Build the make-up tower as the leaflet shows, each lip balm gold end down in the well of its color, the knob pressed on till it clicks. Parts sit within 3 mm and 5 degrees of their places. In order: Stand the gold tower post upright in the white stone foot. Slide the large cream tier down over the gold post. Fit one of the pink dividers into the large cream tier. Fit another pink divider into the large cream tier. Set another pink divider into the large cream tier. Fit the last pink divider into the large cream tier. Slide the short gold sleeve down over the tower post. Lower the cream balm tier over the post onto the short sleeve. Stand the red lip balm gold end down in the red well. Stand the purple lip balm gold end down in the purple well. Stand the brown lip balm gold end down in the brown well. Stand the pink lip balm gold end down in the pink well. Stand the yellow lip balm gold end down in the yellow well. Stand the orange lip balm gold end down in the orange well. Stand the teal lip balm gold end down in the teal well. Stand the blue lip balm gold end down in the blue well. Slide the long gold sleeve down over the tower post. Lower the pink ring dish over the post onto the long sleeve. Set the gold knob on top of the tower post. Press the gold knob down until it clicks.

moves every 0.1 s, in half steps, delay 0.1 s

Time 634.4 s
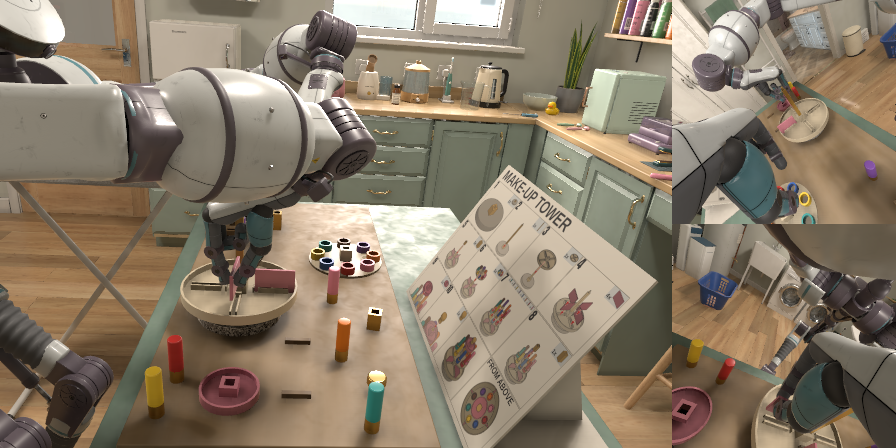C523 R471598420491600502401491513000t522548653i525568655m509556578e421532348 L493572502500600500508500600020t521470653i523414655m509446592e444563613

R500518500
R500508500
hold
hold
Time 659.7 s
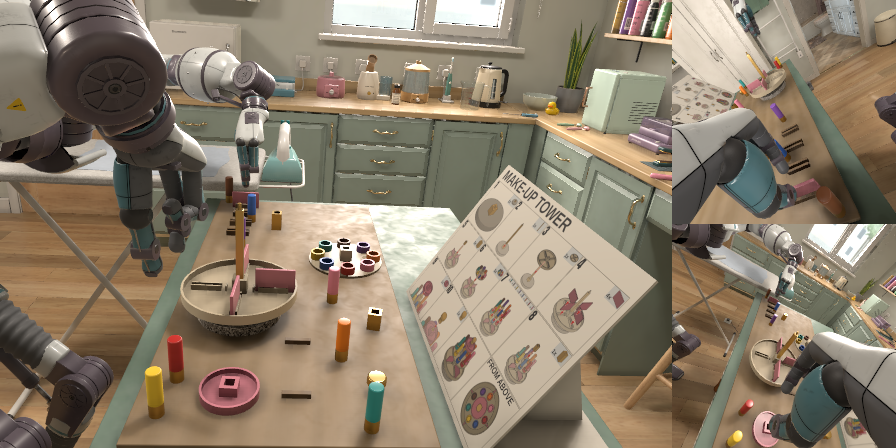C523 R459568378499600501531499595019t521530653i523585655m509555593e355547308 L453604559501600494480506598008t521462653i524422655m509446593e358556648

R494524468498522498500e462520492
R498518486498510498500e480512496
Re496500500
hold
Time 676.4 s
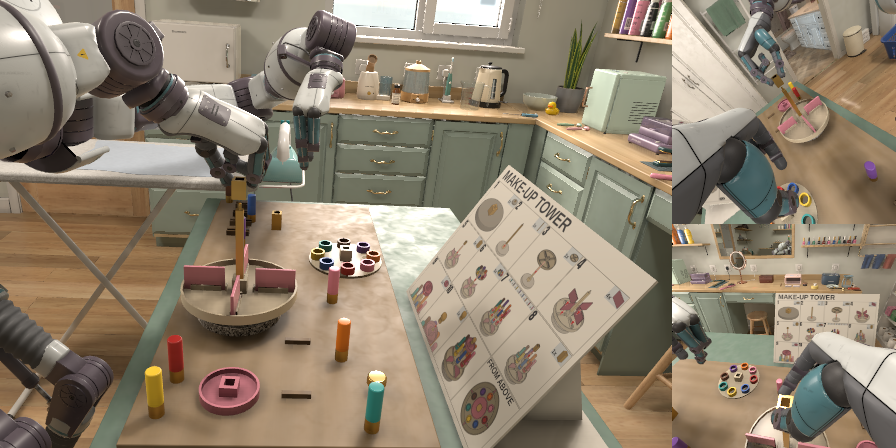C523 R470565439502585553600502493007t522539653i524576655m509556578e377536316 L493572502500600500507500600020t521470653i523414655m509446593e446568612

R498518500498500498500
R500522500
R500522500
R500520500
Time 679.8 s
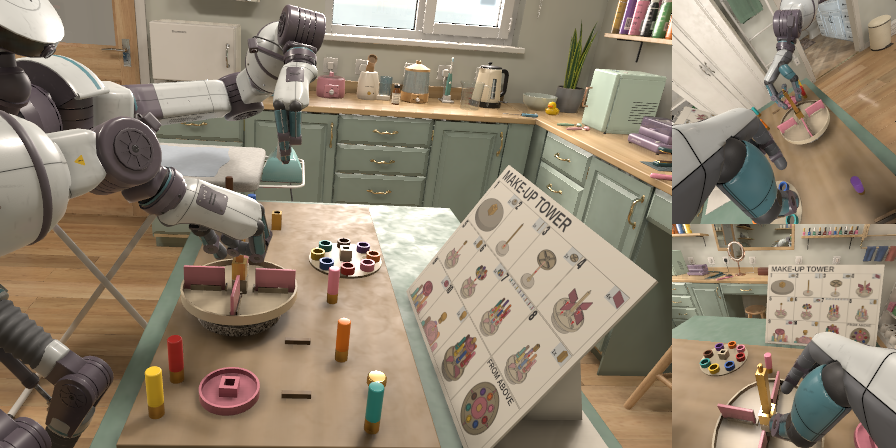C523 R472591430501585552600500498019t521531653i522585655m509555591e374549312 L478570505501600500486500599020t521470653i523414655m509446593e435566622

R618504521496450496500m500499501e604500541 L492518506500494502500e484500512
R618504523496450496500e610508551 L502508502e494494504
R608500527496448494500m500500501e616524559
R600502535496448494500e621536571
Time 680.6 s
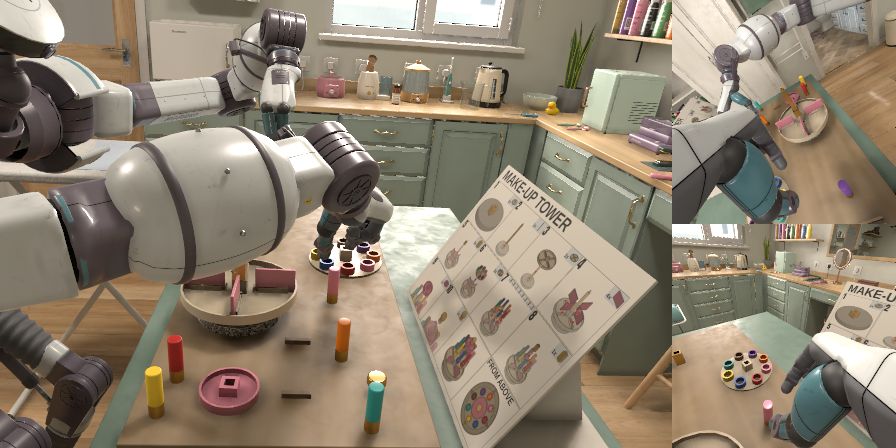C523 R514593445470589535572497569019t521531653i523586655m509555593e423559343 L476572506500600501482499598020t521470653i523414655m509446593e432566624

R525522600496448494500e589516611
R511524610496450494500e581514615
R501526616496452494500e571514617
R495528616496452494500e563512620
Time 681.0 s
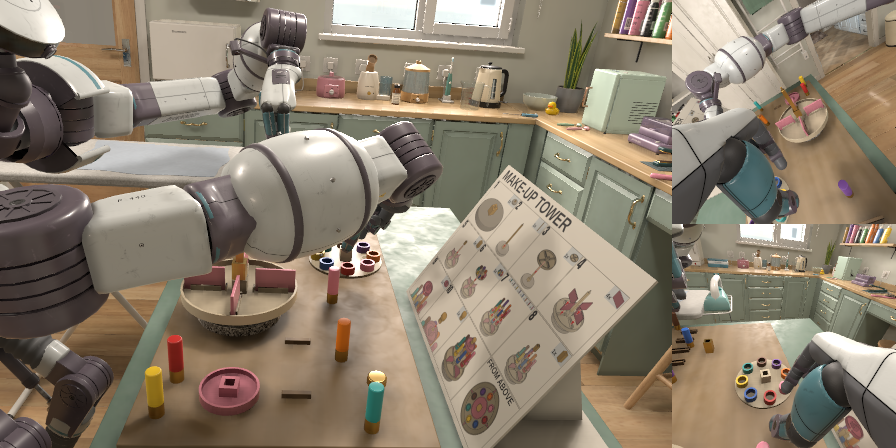C523 R518597464463591522544497589019t521531653i523586655m509555593e438562362 L476572506500600501482499598020t521470653i523414655m509446593e432566624

R495526612496454494500e555508624
R493526604496458496500e547508622
R495528578496470498500e531510596
R498532548498482498500e518512560
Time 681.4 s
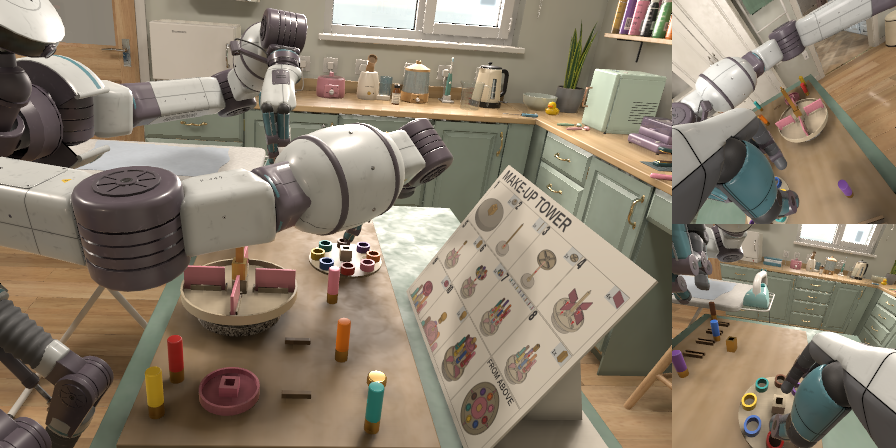C523 R517603488462592506511498599019t521531653i523586655m509555593e450565389 L476572506500600501482499598020t521470653i523414655m509446593e432566624

R500520518500492498500
R498508504
hold
hold
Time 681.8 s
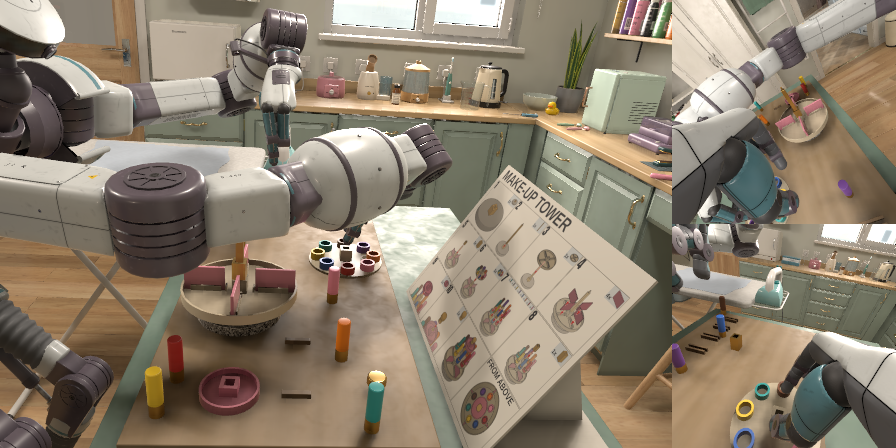C523 R516607494462593502502499600019t521531653i523586655m509555593e453566397 L476572506500600500482500598020t521470653i523414655m509446593e432566624

hold
hold
R500520498
R500540498t500501500i500498500
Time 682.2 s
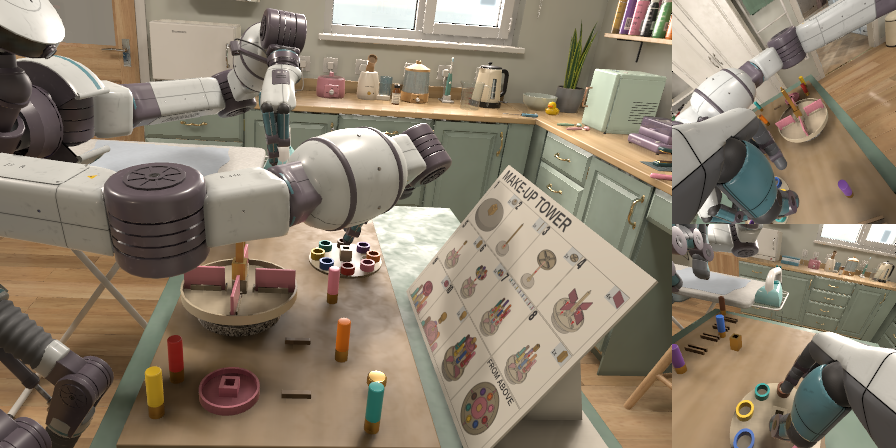C523 R516607494462593502503499600019t521531653i523586655m509555593e453566397 L476572506500600500482500598020t521470653i523414655m509446593e432566624

R500548500t500504500i501494500
R502542500
R500524500t500504500i501494500
R500508500t500504500i500495500
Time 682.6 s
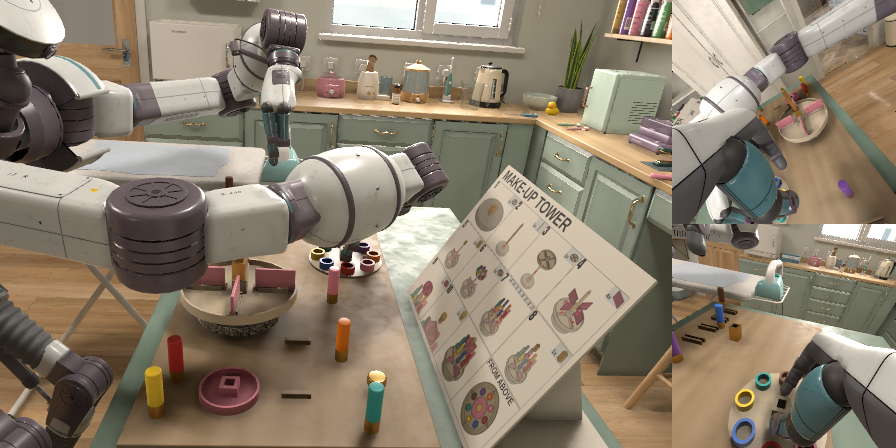C523 R516617494462593502503499600013t522534653i523581655m509555593e452572397 L476572506500600500482500598020t521470653i523414655m509446593e432566624

R500500500i500495500
R500500500498498500500t500503500i500499500
Rt500502500i500496499
R500500500500500500500t500507498i501491497m500500497
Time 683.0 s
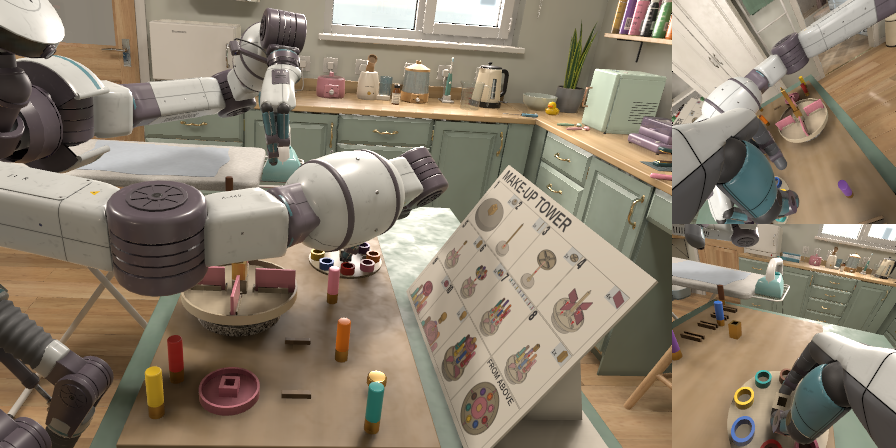C523 R516617494462593501502500600010t522536653i523578655m509555593e452572397 L476572506500600500482500598020t521470653i523414655m509446593e432566624

R500500500t501512497i502486496m500499496
Rt501513496i502486496
Rt501514496i502486496m500500496
R500498500m500500496
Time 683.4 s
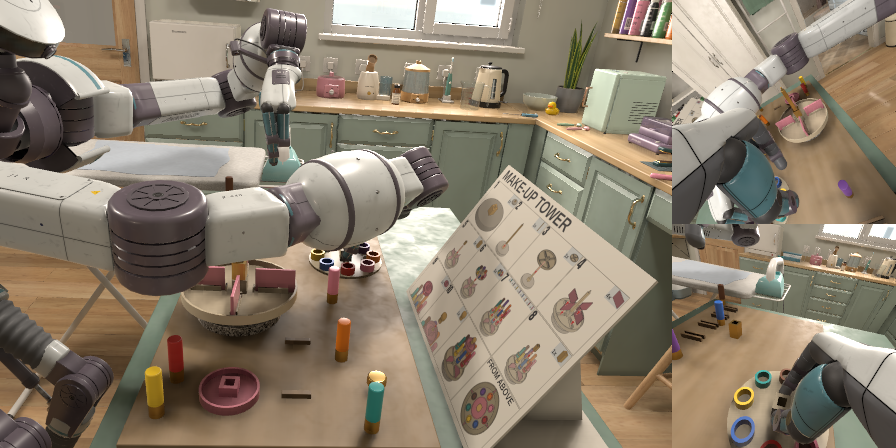C523 R516617494462593501502499600008t522537653i524576655m509554589e452572397 L476572506500600500482500598020t521470653i523414655m509446593e432566624

R500484500m500500496e500482498
R500468500m500500496
R500462500
R500466500m500500496
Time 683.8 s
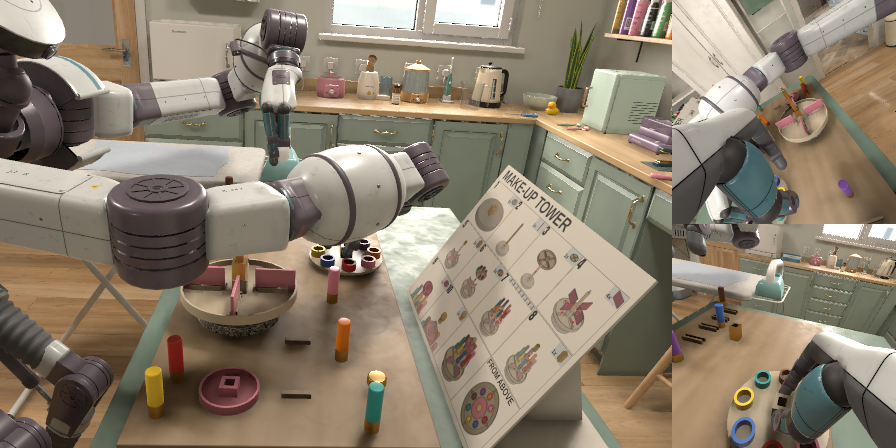C523 R516614494462593501502499600007t521537653i524576655m509554585e453570397 L476572506500600500482500598020t521470653i523414655m509446593e432566624

R500480500
Rm500500496
hold
hold
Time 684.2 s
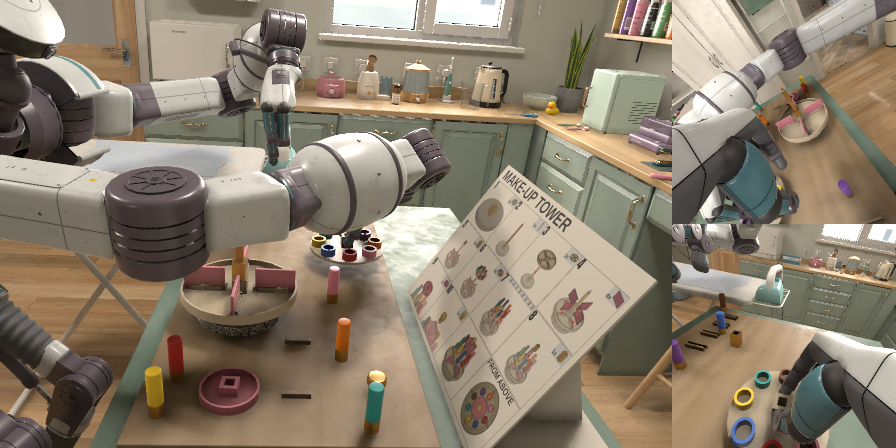C523 R516610494462593501502499600008t521537653i524576655m509554580e453568397 L476572506500600500482500598020t521470653i523414655m509446593e432566624

Rm500501499
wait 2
R490478488
R480454476
R468428462e484464448
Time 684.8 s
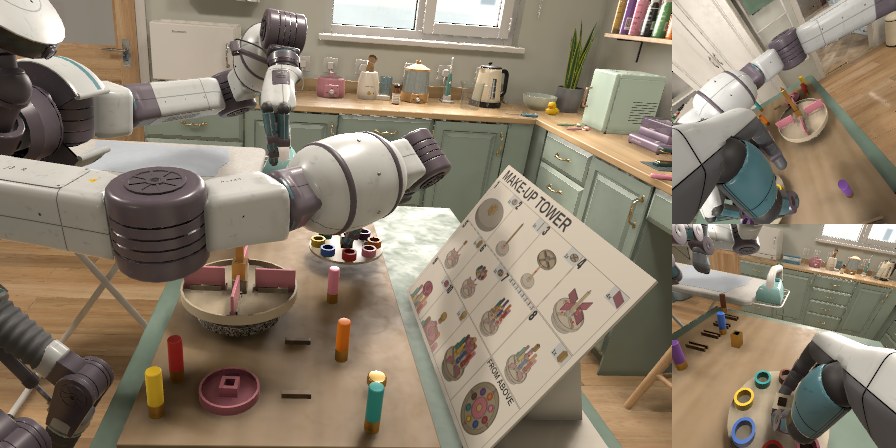C523 R516608493462593501502499600008t521537653i524576655m509555579e452567396 L476572506500600500482500598020t521470653i523414655m509446593e432566624

R460414456e478456440
R458408452500502500500e476454438
R458408450e474456440
R458406450e472456444
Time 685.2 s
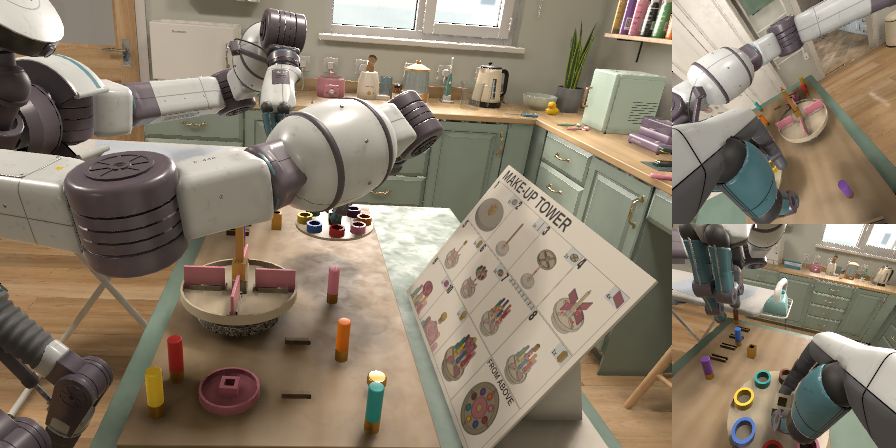C523 R508591484463593501503500600008t521537653i524576655m509555579e448558383 L476572506500600500482500598020t521470653i523414655m509446593e432565624

R456404448e470458446
R452410444500500502500e468460446
R446418440e462468440
R441432430500502502500e455476430
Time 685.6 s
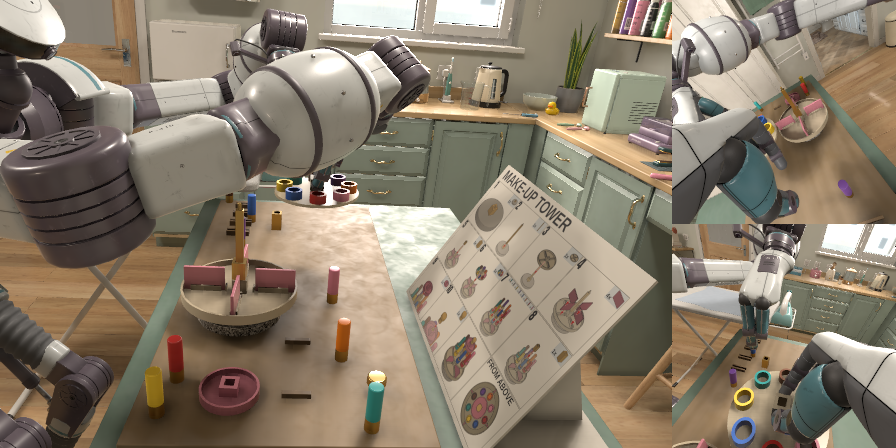C523 R498571472463593502503500600008t521537653i524576655m509555579e441549370 L476572506500600500482500598020t521470653i523414655m509446593e432566624

R435454421e447488420
R431470415t503513497e439494416 Le498498502
R429490413500502504500e437510416
R431492417e433508419
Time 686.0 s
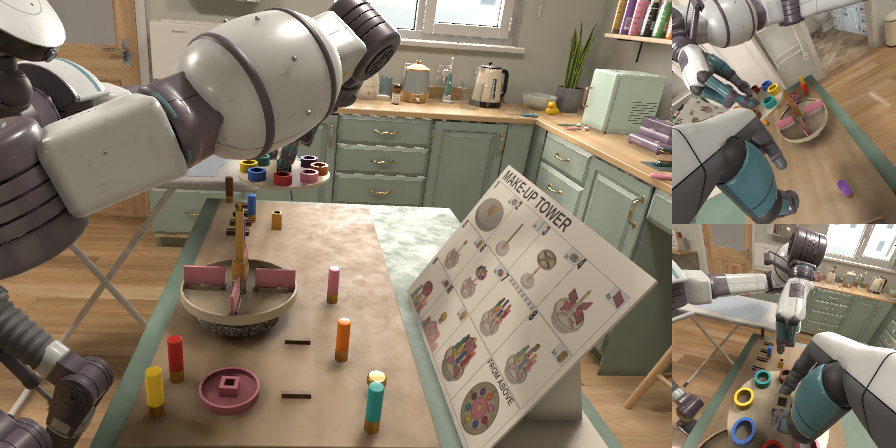C523 R484561455463593502505500600008t521537653i524576655m509555579e430546353 L476572506500600500482500598020t521470653i523414655m509446593e433566624

R439506428e439512432
R460512452
R482524478
R498528494
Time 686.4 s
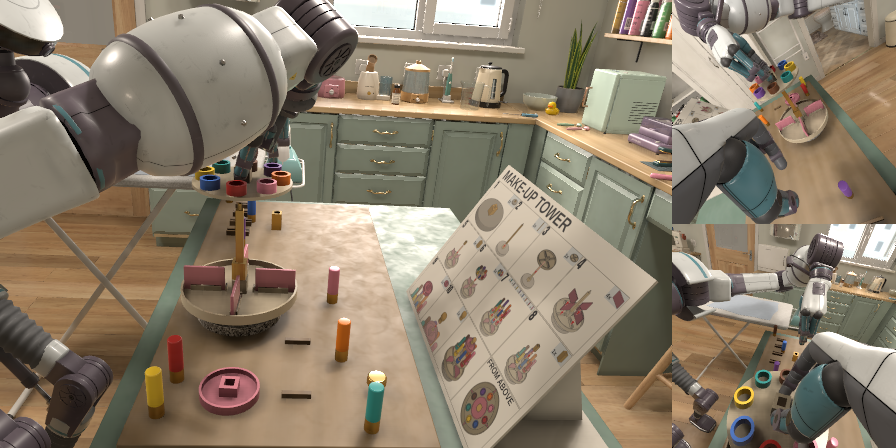C523 R471561440463593503506499600008t522537653i524576655m509555579e417549338 L475572506500600500482500598020t521470653i523414655m509446593e432565624

R502520500500500502500
R500510500
R498502500
hold
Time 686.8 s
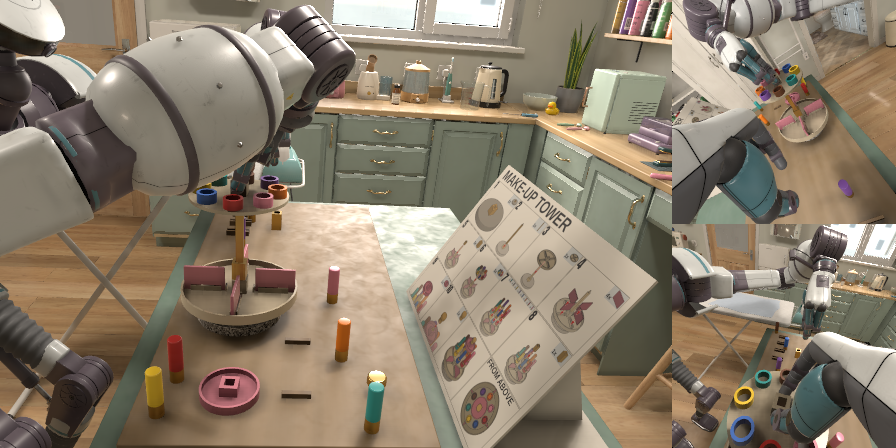C523 R471565440462593503506499600008t522537653i524576655m509555579e417551338 L476572506500600500482500598020t521470653i523414655m509446593e432565624

hold
hold
hold
hold
hold
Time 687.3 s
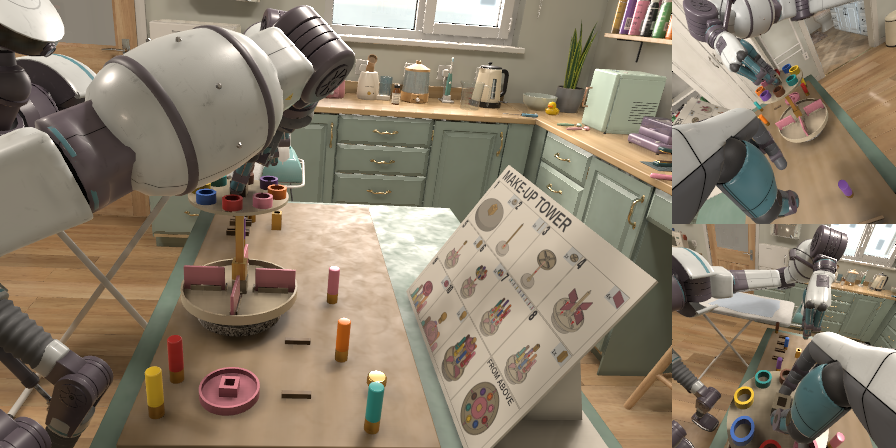C523 R471565440462593503506499600008t522537653i524576655m509555579e417551338 L476572506500600500482500598020t521470653i523414655m509446593e432565624

hold
R502504502500496500500
R502510502500494500500
R500516502500496500500
R500520500
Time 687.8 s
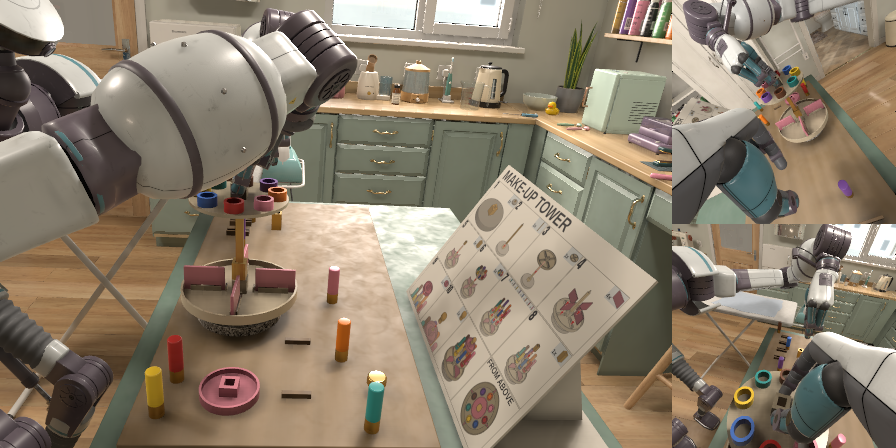C523 R471567440462593502503499600008t522537653i524576655m509555579e418551338 L476572506500600500482500598020t521470653i523414655m509446593e432565624

R500522498
R500520500e498508496
R500512500e496500496
hold
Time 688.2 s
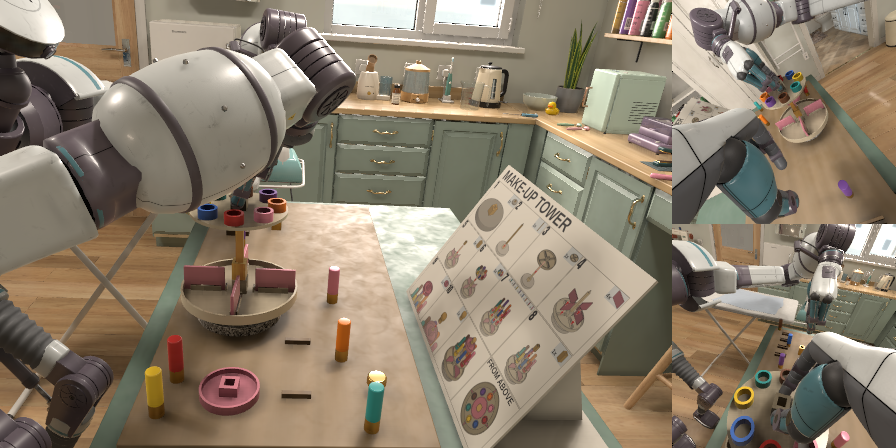C523 R471572440462592502503499600008t522537653i524576655m509555579e417554338 L476572506500600500482500598020t521470653i523414655m509446593e433566624

R500496500
hold
hold
hold
